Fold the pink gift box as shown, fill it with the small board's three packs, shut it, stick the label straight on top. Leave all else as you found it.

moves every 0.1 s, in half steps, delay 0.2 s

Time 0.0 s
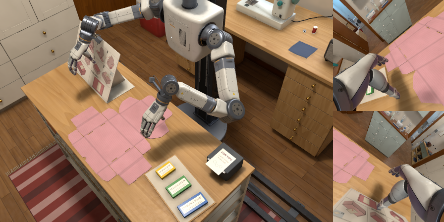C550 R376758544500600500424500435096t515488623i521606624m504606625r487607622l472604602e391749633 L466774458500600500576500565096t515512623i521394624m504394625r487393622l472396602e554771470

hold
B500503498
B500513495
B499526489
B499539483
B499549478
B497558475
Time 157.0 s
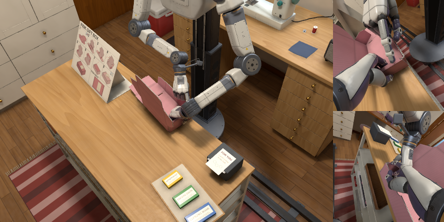C550 R503800516503599487498487401000t533578594i534632607m505540564r490538559l478538555e445748608 L498809488504600494563493423005t516460623i521441624m504439624r487439621l472441610e574737509

R490526502532504506500i491451518 L497504496498500498500i499514494
R491526504532504506500 L498504498493500493500
R491526504 L498504498490500492500
R491528504530502507500 L498504498490498490500
R491528504 L498504498490498490500
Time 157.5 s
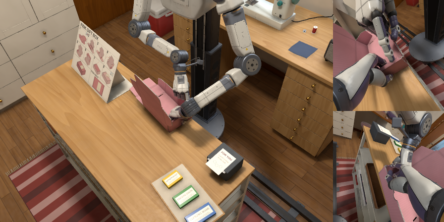C550 R504796515503600492498492400000t533578594i529622615m505540564r490538559l478538555e446747604 L498809488506600492563490423004t516459623i521441624m505440624r487439621l473441609e574737509

L496504499488498490500
Ri496464508 L497504496490500492500
Ri496464508 L497504496
hold
Lt504470484i499514495l499500500
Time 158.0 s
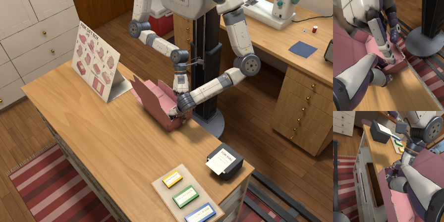C550 R504795514502600495498495400000t533578594i529617618m505540564r490538559l478538555e446746602 L498809488514598483562478424004t516460623i521441624m505440624r487439621l473442609e574737508

hold
R490540514523502504500i496464507 Lt504473487i499512496m500507498r501502500
R490540514525502505500 Lt503478490i499510497m500505498r500501500
R490540514529502505500e507494474 Lt503481492i499508498r500501500
R490542514531504504500e502490469 Lt502483493i499506498m500504499
R490544514533504504500e501488465 Lt502485494m500503499l501501500
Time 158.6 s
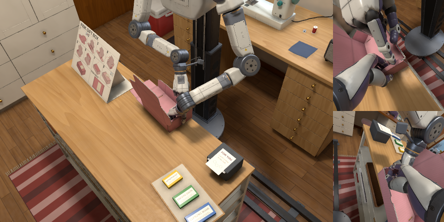C550 R503794514502600496498497400000t533578594i529616619m505540564r490538559l478538555e446746602 L497809488514597483562478424004t516460623i521441625m505440625r488439621l472441609e573737508

R489546514533504504500e501486465 Lt502486494i500504498
R489548514535502503500e504486467 Lt502486495i500504499
R487550515538504505500e508488470 Lt502487495m500502499
R487552517538504505500 Li500504499
R487554517538504507500i496465507 Li500503499r501500500
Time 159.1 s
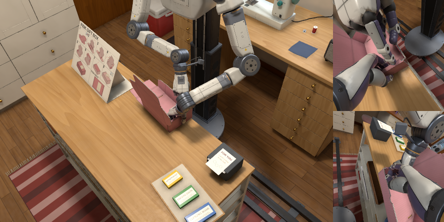C550 R504793514503600502496502400000t533578594i529616619m505540564r490538559l478538555e444744596 L497809488514597483562477425005t516461623i521441624m504440625r487439621l473442609e573737508

R487556515540502507500 Ll499500500
hold
R487558517536502505500
hold
hold
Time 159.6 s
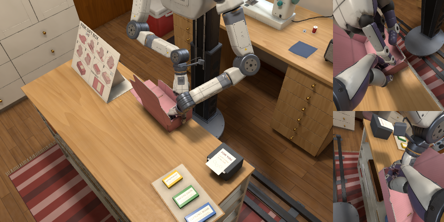C550 R504792514504600508495508400000t533578594i530616619m505540564r490538559l478538555e445742594 L497809488514597482562477425006t516461624i521441624m504439625r488439621l472442609e573737508

Lt501491497i500501500m499501500r499499500l501500500
L499504494502500502500t501493498
L501502494507500507500t501494498i500499500r499500500
L502498491514498511500t501495498m501500500
L502494491519498515500t501496498i500499500
L502492489519500517500t501496499
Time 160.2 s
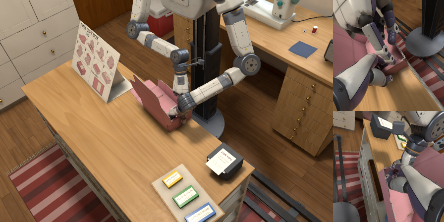C550 R504792514504600508495508400000t533578594i530616619m505540564r490538559l478538555e445743594 L498809488512598485562481424007t516461624i521439625m503439625r487438621l473441609e574737508

L502490491519500517500i499502500m499500500
L502492491519500515500t499497500m500501500
L502496491514500510500t499498499i500501500
L500500492t500497499i500501500
Lm500501500
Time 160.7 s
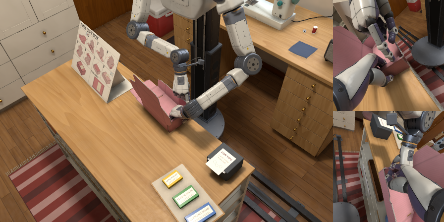C550 R504792514504600508495508400000t533578594i530615619m505540564r490538559l478538555e445743594 L498807488499600501563502423007t516462624i521440625m504439625r487438621l473440610e575737508

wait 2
Lt501489496i500505498m500503498r500501500
Ri495466507 Lt502478491i500511496m500506497r501502499
Lt504469484i499517493m500509496r501504499l500503499
L499502494500498500500l500504499
L499506496495498495500
L497508496490498492500r500504499
L497512496488500488500
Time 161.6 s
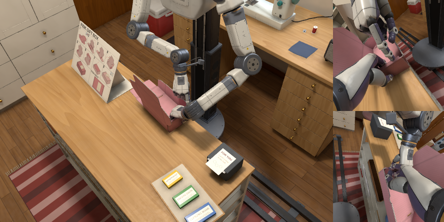C550 R504792514504600508495508400000t533578594i530616619m505540564r490538559l478538555e445743594 L498807488498600502563503423003t515459623i520441625m504440625r488439621l472439610e575737508

L495516497486500489500
L495518497485498487500
L497520496485498487500
Ri496465508 L497524496487498486500
L497528496487498486500
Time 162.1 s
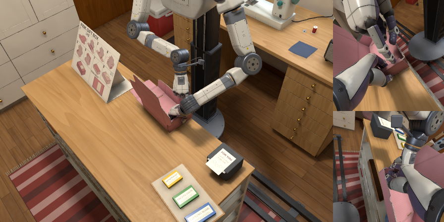C550 R504792514504600508495509401000t533578594i529617618m505540564r490538559l478538555e445742594 L498807488508599490563487423003t516460623i520442624m504441624r488441621l472442609e575736508

L497530496487498486500
L497532496487500486500
L499532494492500489500
hold
hold
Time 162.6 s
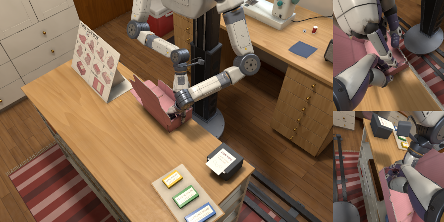C550 R504792514504600508495509401000t533578594i530617618m505540564r490538559l478538555e445742594 L497808489517596478561472426004t516463624i520445623m504443623r488442621l473443609e573737508

R490544510528506507500 L502524491i500511496r500502500
R495532505522510506500 Lt503469486i500510497m500504499
R502516502518510507500 L503522493t503471487i500509497
R504504499513510506500i494465507 L503520493t503472487
R506492499509510504500i494465506 L503516495t502473488i500509497
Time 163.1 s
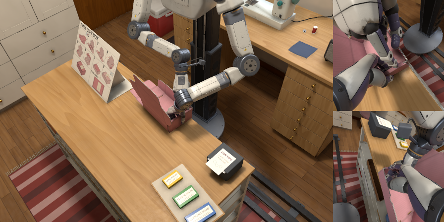C550 R504792514504600508491508401000t533578594i531614619m505540564r490538559l478538555e446743594 L497808488518596478561472426004t516463624i520444623m504442623r488443621l473443609e573737508

R509482494499512504500i499495501 Lm500504499
R523478504487512505500i502514499 L503516495t502474489
R531492525481512506500i502517498 Li500508497
R535502536490512502500i502513498e523514524
R533506536506510499500i502512497e525510512
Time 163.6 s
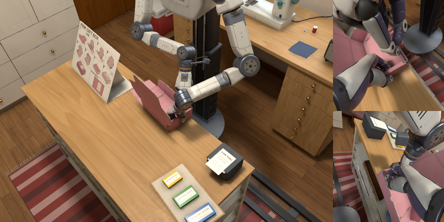C550 R508789515500600503481503402000t533578595i527594625m505540564r490538559l478538555e450744593 L497808488518596478561472426005t516463624i521444623m504442624r488442621l473443609e573737508

R525516524514506497500i501509497 L503516495
R517528515512502498500
R507540505508502498500i500502499
R500544500
R492530491
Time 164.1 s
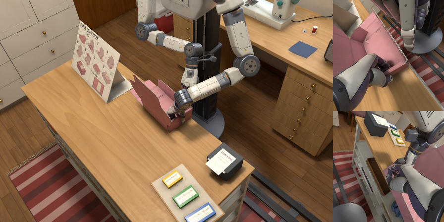C550 R514792522501600506475506403000t533578595i529610621m505540564r490538559l478538555e456747597 L497808488518596478561472426005t516462624i521444623m504442624r488442621l473443609e573737508

R487514486
R485504485
R483502485
R483502485
R483502485
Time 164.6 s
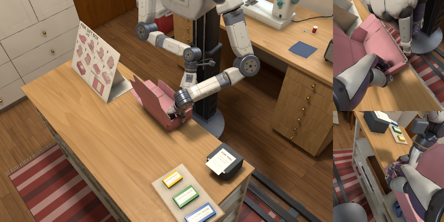C550 R512797520502600507475507404000t533578595i529610621m505540564r490538559l478538555e456747597 L497808488518596478561471426005t516463624i521444623m504442624r488442621l473443609e573737508

R483502485 Lt502475489
R483504485i499503499
R488504488
Ri498505498
Ri497507498
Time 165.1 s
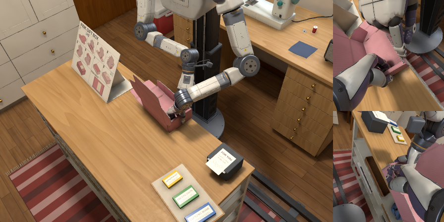C550 R509796518502600507475507403000t533578595i530606623m505540564r490538559l478538555e454746597 L497808488518596478561471426005t516462624i521444623m504442624r488442621l473443609e573737508

hold
Ri496508497
hold
Ri496508497
Ri496509497 Lt504469485i499512495m501506497r500503499
Ri496510496 Lt504467484i499513495m501507497
Ri496510496 L506518499r501504499
L506522499497500496500
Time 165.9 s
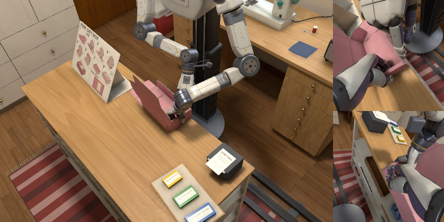C550 R509797518502600507476507403000t533578595i529607622m505540564r490538559l478538555e454746597 L497808488518596477561471426004t516462624i520444623m504442623r487442621l473443609e573737508

Ri496510496 L506528499497500494500
Ri496510496 L506532499497500494500
Ri496510496 L506536499497498493500
L506540499497498493500
Ri496510495 L506542499497500493500
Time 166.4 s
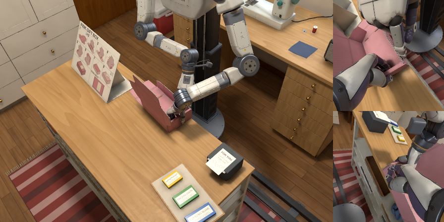C550 R509797518502600507476507403000t533578595i529609622m505540564r490538559l478538555e454746597 L496808488518595475560469426004t516463624i520444623m504443623r488443621l473443609e572737508

Ri496509495
Ri496510495 L508540498
Ri496509496 L508540498499498494500
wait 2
R506496501e502500500 L508536498
R521490512 L508534498
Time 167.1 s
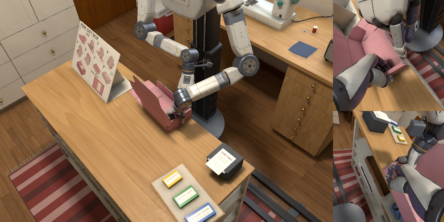C550 R510797519502600507476507403000t533578595i529610621m505540564r490538559l478538555e454746597 L496809488519595474561468427004t516463624i520445623m504443623r488444621l473443609e572738508

R523474512i497506497 L508532498
R513462506i502497501 L508530498
R498460490502498500500i503493503 L508528498
R485468474504494499500i503493503 L506526499
R472482461508490498500
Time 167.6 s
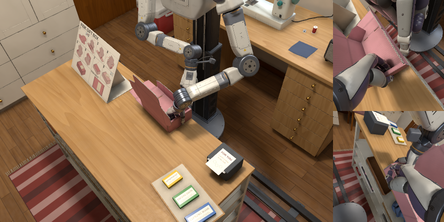C550 R513792521501600506475507403000t533578595i525617618m505540564r490538559l478538555e456747597 L496809488519595474560468427004t516463624i520445623m504443623r488444621l473443609e572737508

R467490455507488497500i501498501
R468504461506490497500e475482474
R472514471504494499500e473480475
R481520483504498499500e476484480
R489522496506500499500e484490489
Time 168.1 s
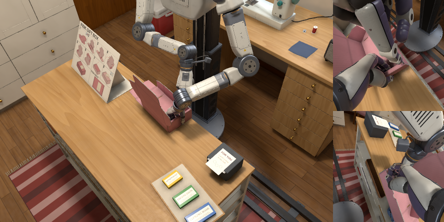C550 R508787514502599511482511402000t533578595i529610621m505540564r490538559l478538555e451743591 L496809488519595474560468427004t516463624i520445623m504443623r488443621l473443609e572737508

R494524503506500499500e491496498
R494522503506500499500
R493528505508500498500
R491536506510500500500i500498501
R489542506513500502500
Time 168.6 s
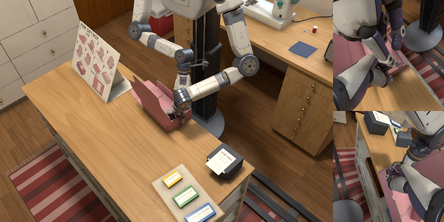C550 R505791513503599513484514402000t533578595i529611621m505540564r490538559l478538555e448741589 L496809488519595474560468427004t516463624i520445623m504443623r488443621l473443609e572737508

R489550508516500501500
R487556509520502500500
R485560509525502501500 L506526499
Ri499490504
hold
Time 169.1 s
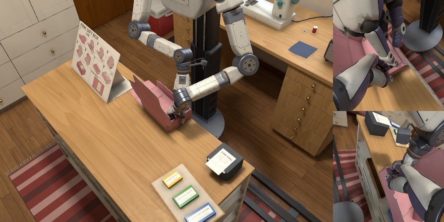C550 R505792515505599510485511402000t533578595i529616619m505540564r490538559l478538555e447742591 L496809488519595474561468427005t516463624i520444623m504442623r488443621l473443609e572737508

Ri498486506
R488554500i498485506
Ri497484507
Ri497483507
Ri497482507
R488546500530500507500
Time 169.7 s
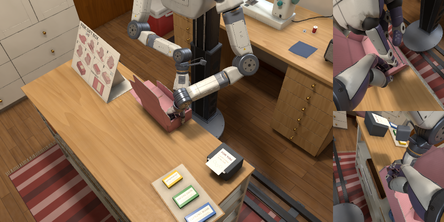C550 R505792515506600508484509402000t533578595i530617618m505540564r490538559l478538555e446742593 L496809488519595474561468427005t516463624i520444623m504442623r488443621l473443609e572737508

R489530496524500508500i497481506
R493516493520500506500i496480507
R495500493513502506500i495480506
R497486494509502504500i495480506e502490481
R499474494503500504500i497487504
R491464498496496503500i501508498
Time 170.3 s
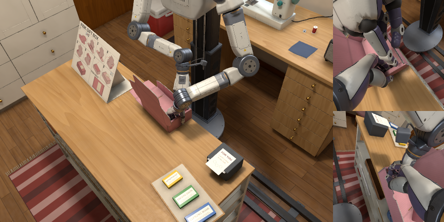C550 R505791514503600509485509402000t533578595i529609622m505540564r490538559l478538555e446742592 L496809488519595475560468427004t516463624i520445623m504442623r488443621l473443609e572737508

R472470514494488501500i502510498
R449474532494480501500i502509497
R433472545492474502500i501506498
R427470553492472500500i501504498e399476558
R423472557494472499500e394466563
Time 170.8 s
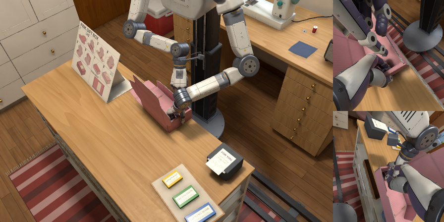C550 R500784517501600505491505401000t533578595i528606623m505540564r490538559l478538555e438740594 L496809488519595475560468427004t516463624i520445623m504442623r488443621l473443609e572737508

R419474556496474501500e398458564
R419476554500474500500
R420478552502476500500
R424480549502476500500
R435484543502480500500
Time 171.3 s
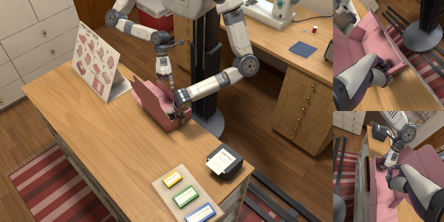C550 R481777531499600499515499401000t533578595i529610621m505540564r490538559l478538555e414732610 L496809488519595475560468427004t516463624i520445623m504442623r488443621l473443609e572737508

R447486533502484500500
R465492519502490498500
hold
R494502499
hold
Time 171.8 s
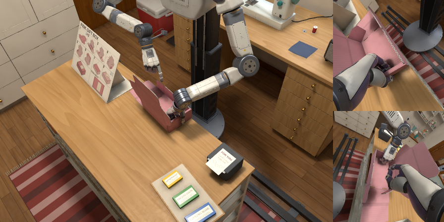C550 R467772542500600500530500405000t533578595i529610621m505540564r490538559l478538555e400720623 L496809488519595474560468427004t516463624i520445623m504442623r488443621l473443609e572737508

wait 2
R499502494
R498504492
R496506491
R497504493
Re497494494
hold
